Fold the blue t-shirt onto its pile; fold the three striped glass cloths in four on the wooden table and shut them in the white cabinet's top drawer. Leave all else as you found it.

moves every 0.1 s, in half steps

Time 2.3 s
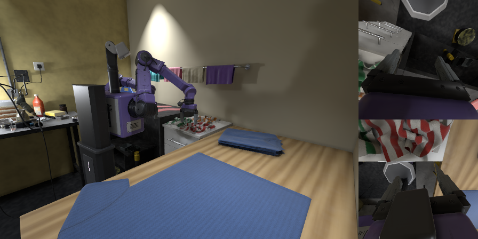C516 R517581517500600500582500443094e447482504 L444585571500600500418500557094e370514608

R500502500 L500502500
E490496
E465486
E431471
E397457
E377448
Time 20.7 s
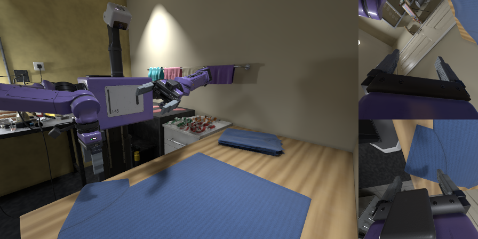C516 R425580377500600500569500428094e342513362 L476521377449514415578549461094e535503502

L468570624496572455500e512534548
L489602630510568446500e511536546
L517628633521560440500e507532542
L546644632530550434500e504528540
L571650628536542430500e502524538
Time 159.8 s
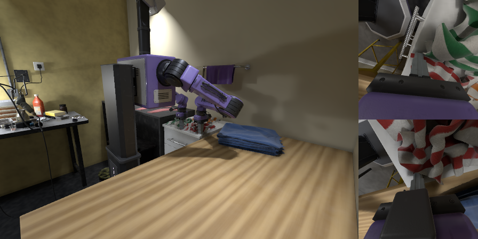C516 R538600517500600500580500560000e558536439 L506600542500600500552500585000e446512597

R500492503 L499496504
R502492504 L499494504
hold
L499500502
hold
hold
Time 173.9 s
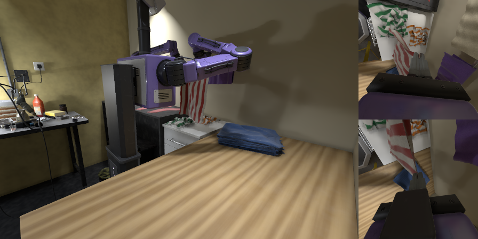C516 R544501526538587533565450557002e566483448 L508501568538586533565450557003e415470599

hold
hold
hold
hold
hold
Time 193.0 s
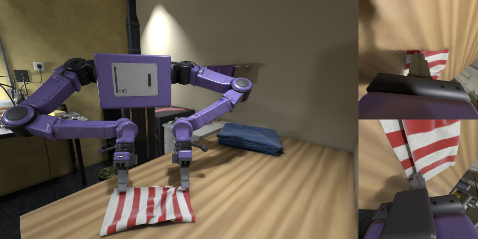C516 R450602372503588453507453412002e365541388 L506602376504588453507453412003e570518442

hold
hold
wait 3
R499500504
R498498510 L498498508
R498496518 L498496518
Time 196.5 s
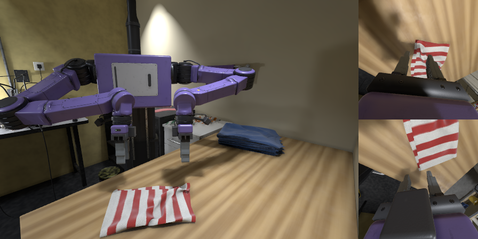C516 R449578382501598479504479402044e365532382 L505578384501598480503480402044e573505443

R507500504501526494500 L508502447505534497500
R509500504502530492500e513502499 L508504438505540497500
R514500503502532492500e515506499 L508504438507540497500
R516502504502532492500e517506498 L508504440507542496500
R520502503501530494500e519506496 L509504443507540496500
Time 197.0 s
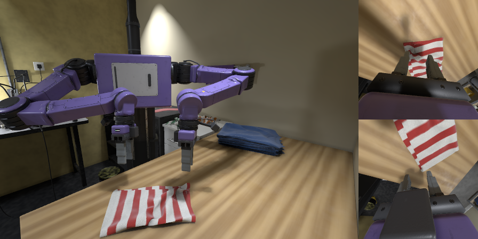C516 R452578382502598480482481404044e367532382 L507578371499599485475485404044e570505436

R522502503501530494500 L509504445505542495500
R524500502501530494500 L508504448505540497500
R528502504502532492500 L507506452505542497500e474512463
R530502503502532492500 L506504456507540497500e472516463
R532502503504530493500 L506506458507542496500
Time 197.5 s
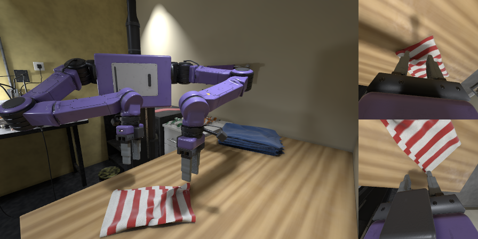C516 R457578382502598481459483410044e373532380 L509579360497600491447491416044e565506429

R534502502502530492500 L505506460505540495500
R536502504502530492500e533506499 L504506464505540495500
R536504502502532492500e535508500 L505506470505540497500
R538504503502532492500e536510502 L504506474507542497500
R539504501502532492500 L503508480507542497500
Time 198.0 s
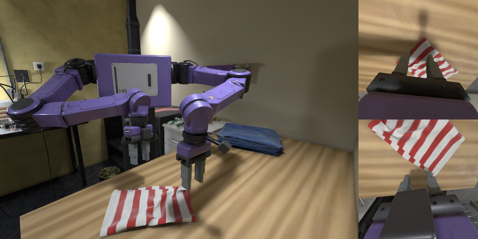C516 R465579382503598482439487422044e380533379 L510580353498600497424496435044e560508423

R541502501502530492500 L502508482505542495500
R541504501502530492500 L499508487505540497500
R545506502501534494500e547504501 L500510490504534499500e475518482
R549508499499538496500e554504504 L499512494503530503500
R558514497499540498500e566504507 L501514496503526505500
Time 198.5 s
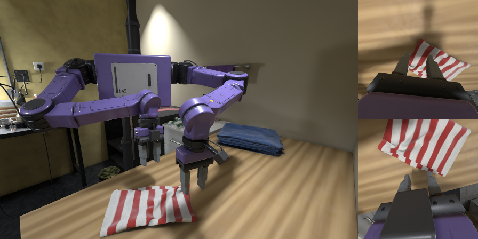C516 R475580382502598482421491439044e389533379 L510582350499600501409499458044e556510420

R565518495499542498500e571502511 L500518498503526505500
R572524492499542498500e578504516 L499520498503526505500
R576526491499542498500e583504521 L499522498503526505500
R582530490499540498500e588504529 L499524498501526504500
R585534489499540498500e593502534 L500524498501524504500
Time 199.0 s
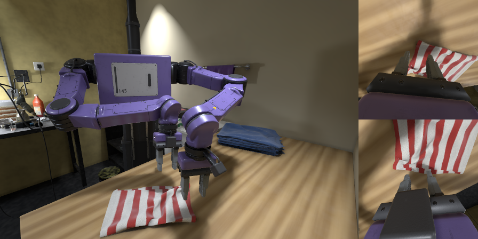C516 R489585380498598481407491463044e406533383 L510586349496600504403497474044e555513419

R589534488499540496500e595500541 L500526500501524506500
R585534489499538496500e594496547 L500526500503524507500
R574528491499532496500e582492546 L498522501501520504500
R555522492499524498500 L498518501501516502500
R531514497
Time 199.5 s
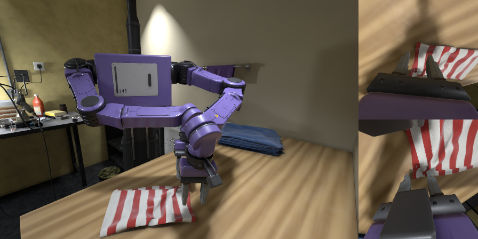C516 R507591377494598482401492490044e425532391 L510591348493600506401493491044e553516419

R515506499499506498500
hold
R498500501
hold
hold
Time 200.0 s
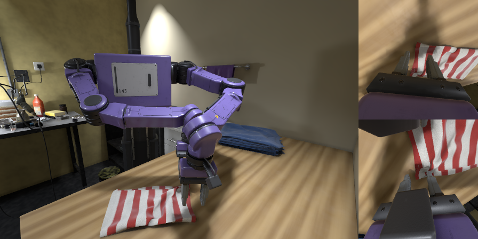C516 R508592376494598482401493492044e427532393 L510592348493600506401493491044e553517418

hold
hold
L499500504
hold
hold
L501500504
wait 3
R497506503 L496506501
R496512501500502500500 L494514501
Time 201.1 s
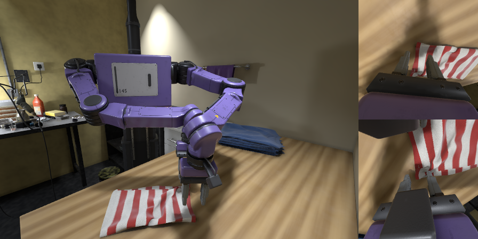C516 R508592377494598482401493491044e427532393 L510591348493600506401493491044e553517419

R494524501500504498500 L490526500500500498500
R492532500499506498500 L490534498
R494540501499506498500 L490538500
R494540501499506498500e502516511 L494540499499498498500
R497540503500504498500e505514514 L496540501
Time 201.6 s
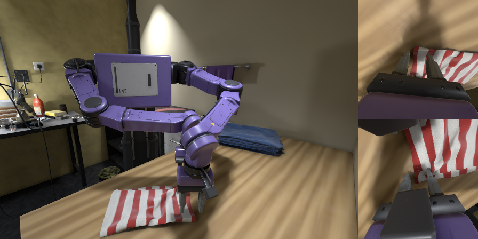C516 R507598376495598482400494495044e426534393 L509598347494600507401494491044e550519417

R497538503e505514514 L498540501
R497534503 L499536504
R498526501 L499528504500500500500
R498516501 L499516504
hold
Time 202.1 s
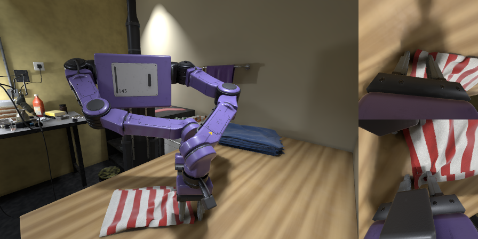C516 R507604376495598482400494496043e427536395 L508604347494600506401495491044e548522416

hold
hold
hold
R498506501500500500497 L499506504500500502497
hold
L497506503501500502497
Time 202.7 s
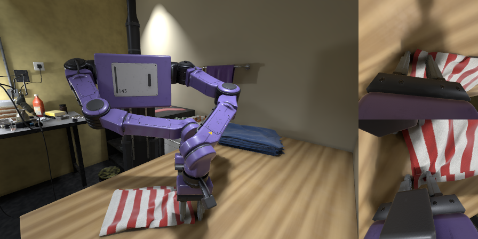C516 R507604376496598482400495496041e426536395 L509604347495600506401495491042e548522417

R498506501500500502497
L495506503502500500497
R498506501500500500497
L497506503500500502497
R496506501500500500497
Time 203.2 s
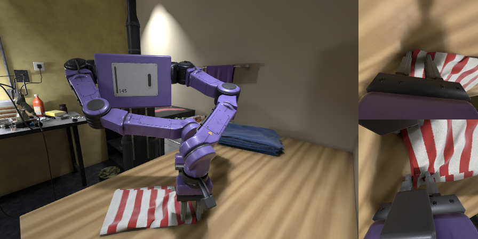C516 R507604376496598482400495496036e426536395 L508604347495600506401495490035e548522416

L500506502500500502497
R498506501500500500497
L499506504502502500497
R498506500500500500497
L500506502502500500497
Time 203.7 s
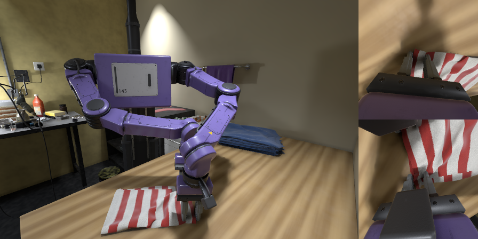C516 R507604376495598482400494496028e427536395 L509604347494600506401495491030e548522416

R498506500500500500497
L501506502500500500497
R500506502500500498497
L501506502500500500497
R498506501500500500497
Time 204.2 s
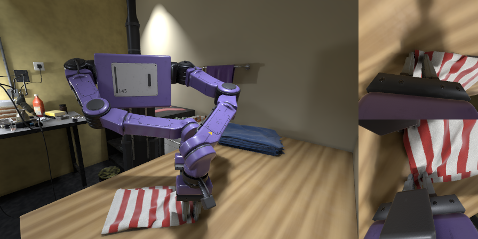C516 R507604376495598482400494496025e426536395 L508604347494600506401494491023e548522416

L501506502500500500497
R498508500500500500497
L501506502500500498497
R500508500500500498497
L501506502502500499497
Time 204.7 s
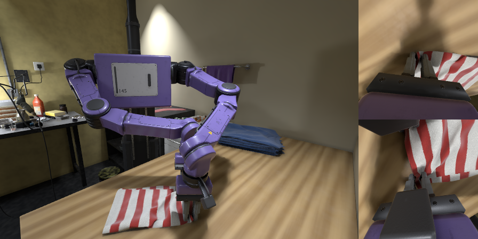C516 R507604376495598481400494496020e427536395 L508604347494600506401494491019e548522416

R500508500502500500497
L503508503502500500497
R498508501500500500497
L503508503500500500497
R498508501500502498497
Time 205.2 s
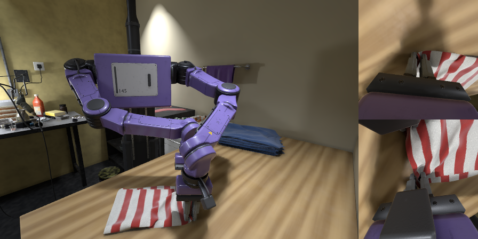C516 R507604376495598481400494495015e427536395 L508604347494600506401494491014e548522416

L503508503500500498497
R500508502502500500497
R500508502500500500500 L503508503500498500497
R500508500500500500497
hold
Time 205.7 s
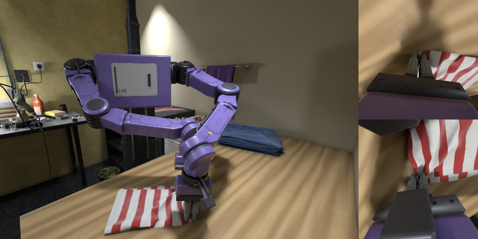C516 R507604376495598482400494496011e427536395 L508604347494600506401494491011e548522416

L503508503502500499500
hold
hold
hold
R500506502500500500496 L503506503500500500496e488512497
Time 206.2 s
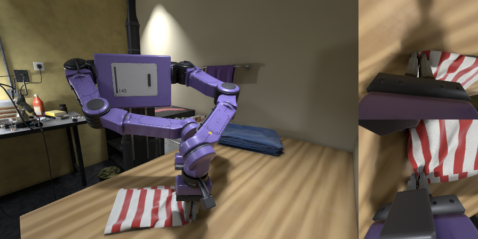C516 R507604376495598482400494496011e427535395 L508604347494600506401495491010e548522416

R500504502500500500504 L503504503500500500504e490510498
R500504502500500500504 L503502503500500500504e489512495
hold
L501504502500500498504
L500504502500500500504
hold
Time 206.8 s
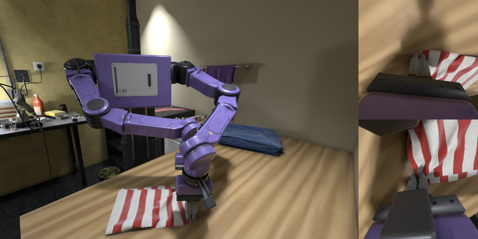C516 R507604376495598482400494496009e427535395 L508604347494600506401495491004e548523417

hold
hold
R496494501500500498500 L500494502500500498500
R491482502 L496482501
R485466501501498496504e474500481 L490464500501498496500
R479452501501498494504e467500476 L482450500499498494500
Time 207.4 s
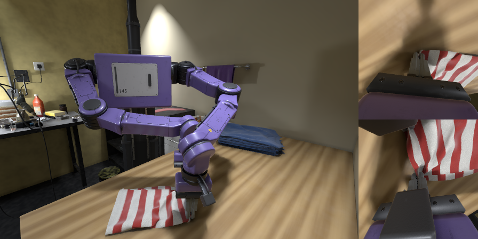C516 R506602376496598482400495496006e424535393 L508602347495600507401495491003e548521416

R473446502501498494500e459498472 L475444502500498492500
R467446501499498494500e456494469 L471444501
R463448500499498494500e456494469 L467448501501498494500
R462452497501498494500e451494470 L465452500501498494500
R457456498501496494500e451494472 L461454501502498492500
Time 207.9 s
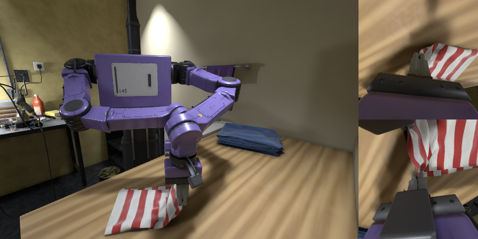C516 R499590376502598482400501494006e414535387 L501589347500600507401501489003e547515413

R453460497501496494500e448496476 L454458502502500492500
R449464498e443496479 L451462501502500492500
R445468497501498494500e441498480 L449468500499500494500
R443472499501498494500e439498482 L449474498499498494500
R441476497501498494500e436498485 L447478500499498494500
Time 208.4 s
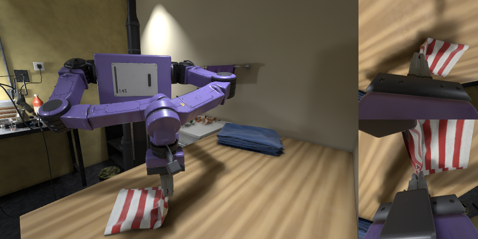C516 R488582375508598483401506491006e401534382 L491582346505600507401506488003e541511409

R441482499501498494500e435500489 L443482499502498492500
R439488498501498494500e434502493 L443486499502498492500
R439496498499498494500e431506496 L441494499501498494500
R437502496499498494500e430508502 L441500499499498494500
R439508498499496494500e431510506 L441506499499498494500
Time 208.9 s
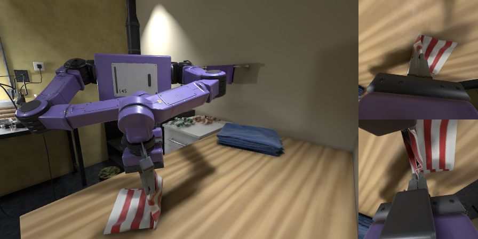C516 R477580374512598483401511490006e386535380 L480580345509599509401510487003e530509404

R439512498501496494500e429510512 L443510499499500494500
R439516498501496494500e431510515 L444516501499500494500
R441520497501498494500e432510519 L444520501500500492500
R443528497501498494500e435512522 L447528500500498492500
R447532498501498494500e439512525 L451530499
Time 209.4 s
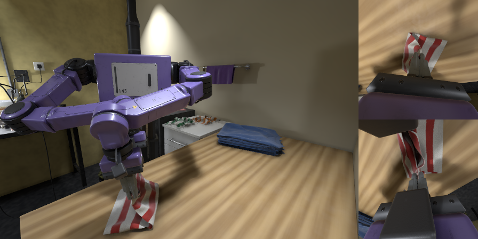C516 R463584373518597484402516487006e371537383 L467584345515598509402516486003e517511401

R457532498 L461532501499498496500
R469526499499498496500 L472526504499500496500
R483518502 L485516503
hold
L499502504
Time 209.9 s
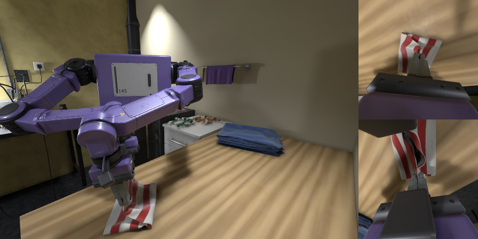C516 R458588373520597484403518486006e363538387 L462588344517598509403519486003e509513400

hold
hold
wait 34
R498506500500502498500 L497504503
R496512499501502496500 L494510501500502498500
R492520498501504494500 L488520499500504498500
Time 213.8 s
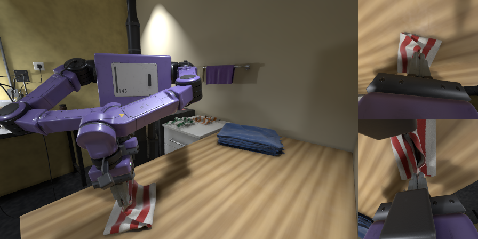C516 R458589372521597485403519487006e362538387 L462588344517598509403519486003e508514400

R490524498500504492500 L484526498501506496500
R488528497500506490500 L482528498499506496500
R486530497501506488500 L482528500499506494500
R486530499501504488500e476512523 L484530500499506496500
R486532499501504488500 L483530502501506496500
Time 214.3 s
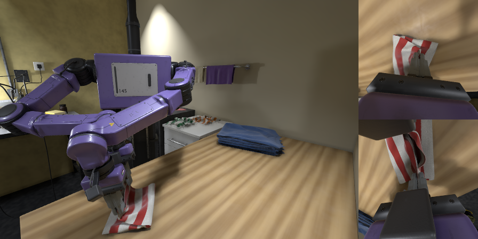C516 R455594371527595485404526491006e357540391 L458594343521597509403522491003e498517401

R485532501501502488500 L485530503
R485532501501502488500 L485530505499502496500
R487526501500500490500 L488524506e446528520
R489520502500500492500 L492518508e456530521
R493512503 L498510508e472524516
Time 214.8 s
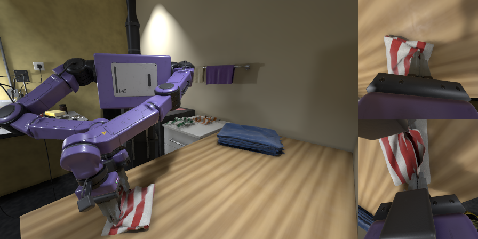C516 R452600371534593485406534492006e351541395 L455600342523597509403524492003e489522405

Le479512510
hold
hold
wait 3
R501502502 L504498509
L504498511
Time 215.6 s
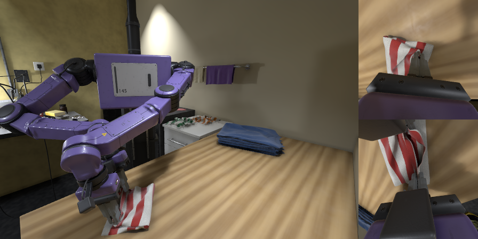C516 R452601371535592485406534492006e350541396 L455601342523597509403524492003e488523405

hold
L504498509
hold
hold
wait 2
R500502502500500500516 L502498509500500500518
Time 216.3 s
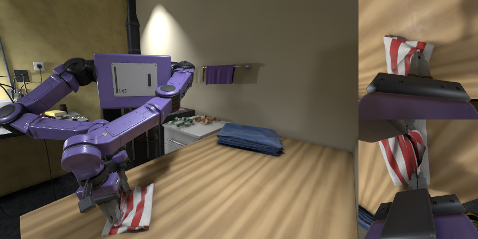C516 R452601371535592485406534492006e351541396 L455601343523597509403524492003e489523405

hold
hold
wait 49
R498500501
R491500502 L494498507500500502500
R481498502 L484496507499500506500
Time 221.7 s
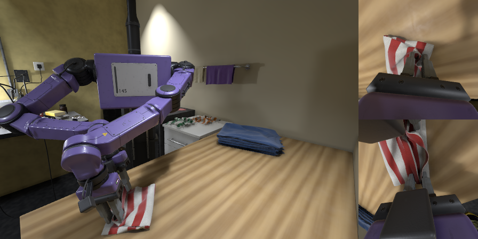C516 R452601371535593485406534492022e350541396 L455601343523597509403524492021e489523405

R469494501500500502500 L470492507499500512500
R459486499499500504500 L464484506498500516500e491500504
R457476498501500506500 L466476504498500518500
R461468499500500508500e480480499 L474470504498500518500
R467462501500500508500e486482497 L488464506498500516500
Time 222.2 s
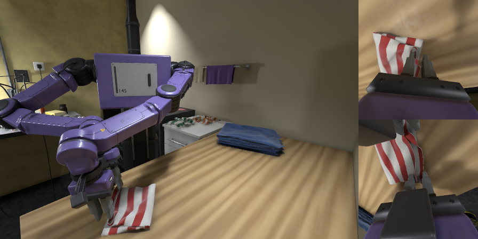C516 R445598370533593485406532492022e345536397 L448598342514599508401515492021e490523405

R469460501500500510500 L497460505499500514500
R471458499498500510500 L503458505500500510500
R473456500497500512500 L503456505500500508500
R475456500499500512500 L503454503498500508500
R477454501499500512500 L503454505498500508500
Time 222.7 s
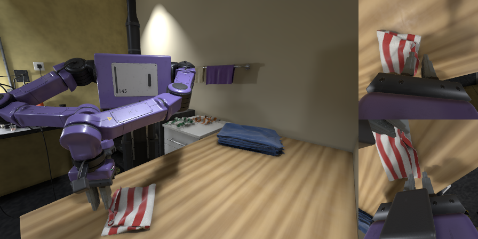C516 R439589370526595484404525492022e342531396 L447590342506600508401506492021e499521403

R480454499500500510500 L507454504498500508500
R483456502500500510500e505484487 L509454504500500508500
R487462501500500508500e507490487 L509460506e515492497
R491472502501500506500 L505468505501500504500
R496484501499500504500
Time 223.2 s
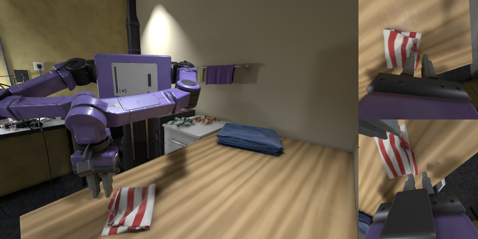C516 R435579370519597484402518492022e341527394 L449580343500600507400501492021e506518401

hold
hold
L501500504
hold
R503500503500500500493 L503500505500500500493
R512500503500500502500 L507500506
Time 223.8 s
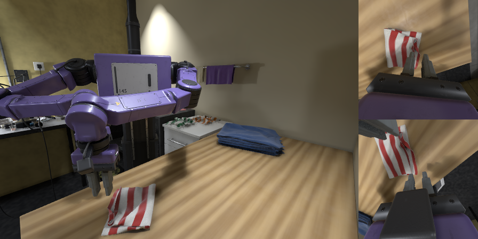C516 R435578370518597484402517492015e342527393 L449579342500600507400500492020e506518401

R526502502501498504494 L513502505
R543506502503498507500 L523504505498498500494
R557510503502496509497e575522460 L532508505
R565514503504496511500e586524458 L536512506498498501497
R565520505503494513500e591524464 L536516506498498501500
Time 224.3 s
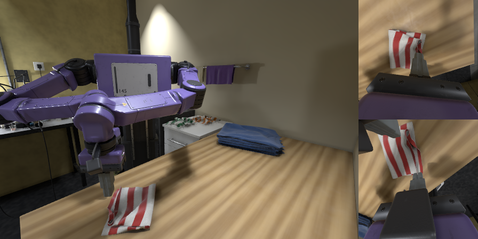C516 R444579370514598485401513490001e352530387 L453580343500600506400500491000e512519402

R561526504503494515500e590520468 L534522506496498499500
R555534503503494515500 L530530505496498499500
R545546502503494515500 L523542505496498499500
R531556501503494515500 L517552506498498500500e498528510
R516564504 L509562504498498500500e486532509
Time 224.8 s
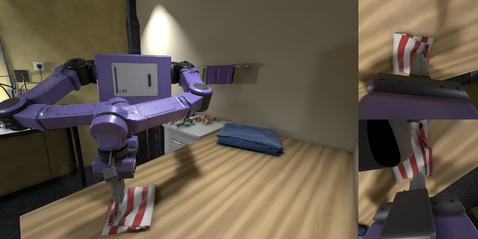C516 R455587370503599488401502486001e369533382 L459587343500600504401500490000e517522403

R505568503 L503566505e477534509
R500570502500500500500 L499570504e472530508
R498568501 L499568504e470528507
R500558502 L501558504e470522505
R499544504 L501544504e474518506
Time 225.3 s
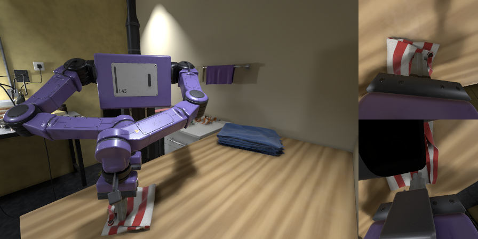C516 R456601370501599489401499485001e371539385 L460601343500600504401500489000e513529405

R499524504 L501524504
hold
hold
R500502502
hold
R500502502500500500540 L501502502500500500540
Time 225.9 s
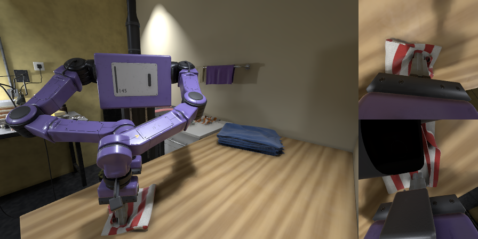C516 R456604370501599489401500485001e371540386 L460604343500600503401500489000e513530406

R500502502500500500540 L501502504500500500540
R500502502500500500540 L499502504500500500540
R500502500500500500537 L499502504500500500537
L500502502
hold
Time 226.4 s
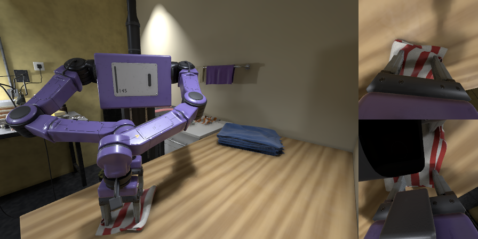C516 R456604370501599489401500485072e371540385 L460604343500600503401500489072e513530406

hold
R500502502
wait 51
R498502500
hold
hold
hold
R500488502 L500486502
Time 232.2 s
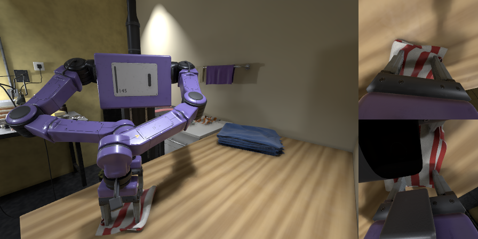C516 R456604370501599489401500485072e371540385 L460604343500600503401500489072e513530406

R500472502e503494495 L500470502
R498448501500492500500e498484489 L501448502
R491434502500482500500e491478488 L503434503498500500500
R481426504500472500500e479468485 L508426502
R468428505500466500500e465466490 L514428501498500500500
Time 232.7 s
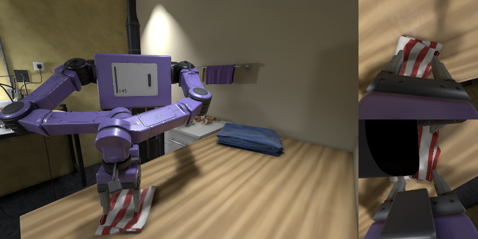C516 R454592370503599489403500475072e369537384 L460592343500600502401500489072e517526405

R452432503500464502500e454466495 L520436501498500500500
R440436502500462502500e442466503 L525444500
R430444502500464502500e434466509 L529452499498500500500
R427452504500468500500e430468517 L531460497498500500500
R434464503502474500500e440474519 L527470498
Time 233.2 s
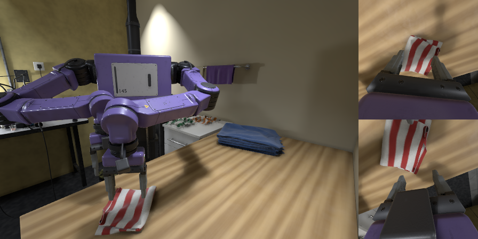C516 R443580370505599490412500453072e356529385 L465582342500600501401500489072e524521404

R448474502502480500500 L521480499498500500500
R469486503 L512490501
L508496502
R496500501500498502500
R498502501
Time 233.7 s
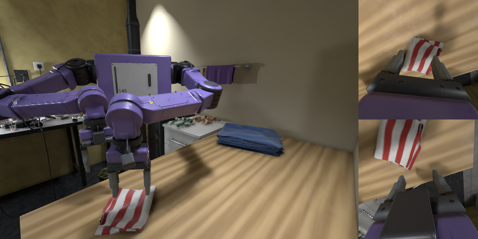C516 R436576370506599491417500445072e349526387 L468579342500600500401500489072e526519405

hold
hold
hold
L498502501
hold
hold
